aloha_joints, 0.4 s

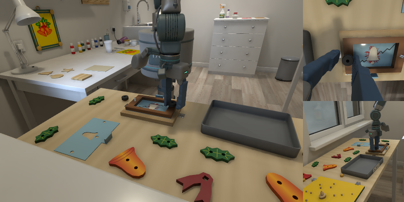R joints -13 55 97 -1 28 -140, 582 122 46, -1 -1 -100, -44 -90 1, 38. Torso joints 251. Base. Camera 1124 212 340, -85 -24 -47, -26 97 -3
[-0.221, 0.956, 1.701, -0.017, 0.488, -2.450, 0.42, 0.251, 0.000, 0.000, 0.000]

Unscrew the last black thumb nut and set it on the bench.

[-0.237, 0.947, 1.725, -0.018, 0.477, -1.732, 0.42, 0.251, 0.000, 0.000, 0.000]
